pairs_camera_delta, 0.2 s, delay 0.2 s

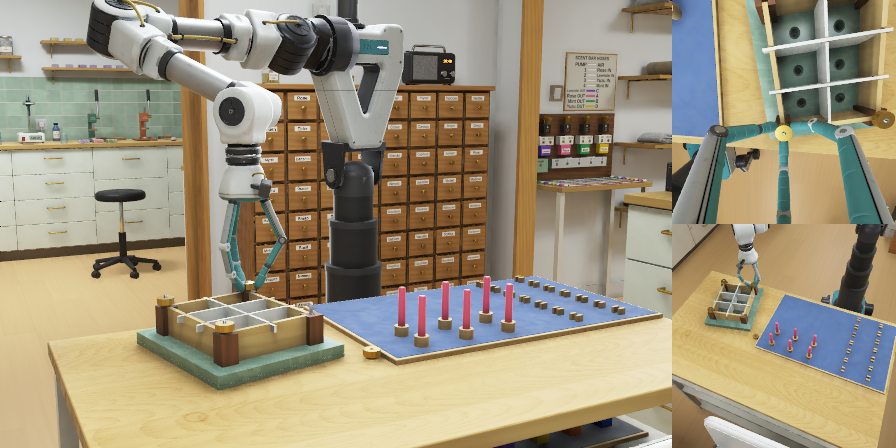R -153 100 1295, 1 99 16, -100 1 -2, 22, tips 0 -18 199, 15 9 199, -16 9 199. Base. Camera 1145, 0 -99 -16

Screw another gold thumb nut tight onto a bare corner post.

position x=+0 y=-1 z=+0 rotation rx=+0.1 ry=-8.5 rz=-1.4 grip=+5 thumb thumb_x=+0 thumb_y=-3 thumb_z=+0 index index_x=+1 index_y=+1 index_z=+0 middle middle_x=-3 middle_y=+2 middle_z=+0 | base forward=+0 left=+0 turn_left=+0.0
